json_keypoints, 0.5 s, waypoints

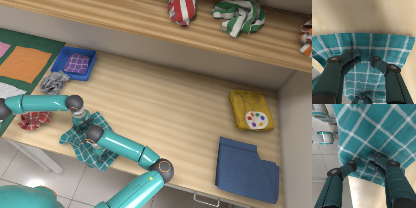R 413 -125 798, 1 1 -100, 100 5 1, 12, tips 0 -15 146, 12 14 146, -12 15 146. L 517 16 799, -2 1 -100, 82 -57 -2, 12, tips 0 15 146, 12 -14 146, -12 -14 147. Base. Camera 109 -404 1842, 53 8 -84, 25 -97 6
{"right": {"points": [411.4, -125.6, 917.5, 396.9, -125.7, 797.3, 428.9, -124.0, 797.7], "thumb": [0.0, -15.1, 145.5], "index": [11.5, 13.6, 146.4], "middle": [-11.5, 14.5, 146.4]}, "left": {"points": [519.2, 14.3, 918.8, 530.2, 6.8, 798.5, 504.0, 25.0, 799.1], "thumb": [0.0, 15.0, 145.7], "index": [11.5, -14.1, 146.1], "middle": [-11.5, -13.9, 146.9]}, "base": [0.0, 0.0, 0.000]}

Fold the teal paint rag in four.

{"right": {"points": [413.7, -125.0, 915.7, 398.3, -125.6, 795.5, 432.0, -122.9, 795.9], "thumb": [0.0, -16.5, 146.3], "index": [11.5, 14.1, 146.2], "middle": [-11.5, 14.0, 146.3]}, "left": {"points": [513.1, 20.6, 914.7, 524.9, 13.4, 794.4, 497.5, 30.5, 795.1], "thumb": [0.0, 15.8, 145.6], "index": [11.5, -14.6, 145.8], "middle": [-11.5, -14.4, 146.3]}}
